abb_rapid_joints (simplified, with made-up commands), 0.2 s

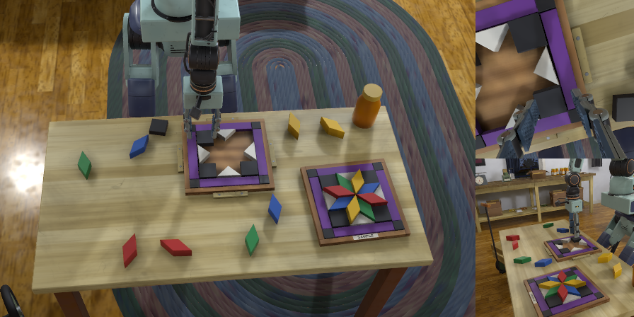R joints -19 29 -11 137 16 16 -5, 351 44 60, 0 -2 -100, -2 -100 2, 52. Torso joints 304. Base. Camera 1348 -12 1334, -57 9 -81, 10 99 4
MoveAbsJ [-19.2,28.9,-11.3,136.6,16.0,15.9,-5.1], v10, fine, tool0;
g_MoveTo 52.0;
Set_torso [304.5];
Set_base [0.0,0.0,0.0];

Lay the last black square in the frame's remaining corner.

MoveAbsJ [-12.4,25.3,-11.1,140.1,15.9,15.5,-9.0], v200, fine, tool0;
g_MoveTo 58.0;
Set_base [-0.2,0.1,0.0];
